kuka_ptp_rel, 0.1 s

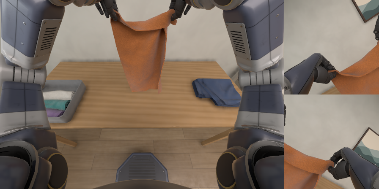R joints 29 100 -41 101 43 -97 51, 543 -108 1331, 58 10 -81, 81 -1 58, 1, tips 13 43 122, 22 59 125, 5 59 125, -13 54 122, -28 56 109. L joints 28 102 -42 100 44 -97 52, 542 101 1336, 58 -11 -81, -81 -1 -58, 0, tips 16 -39 125, 22 -50 126, 4 -51 127, -13 -47 122, -27 -49 109. Torso joints 570. Base. Head 0 52. Camera 109 4 1424, 62 0 -79, 0 -100 0

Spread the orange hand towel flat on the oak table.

R: PTP_REL {A1 -0.04, A2 0.06, A3 0.01, A4 0.04, A5 0.01, A6 -0.08, A7 0.05}
R: GRIP(0.0)
L: PTP_REL {A1 0.06, A2 0.01, A3 0.08, A4 0.08, A5 0.04, A6 -0.05, A7 0.00}
SET_base({forward -0.5, left 3.4, turn_left -0.18})
